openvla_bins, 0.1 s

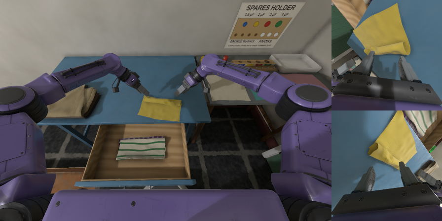R 84 -104 686, -56 50 66, -59 31 -74, 63. L -126 -105 686, 56 51 66, -59 -32 74, 63. Base. Head 0 55. Camera 1399, 0 -57 -82

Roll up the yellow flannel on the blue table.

128 128 128 121 130 138 172 127 128 128 121 126 119 178 128 128 128 128 128
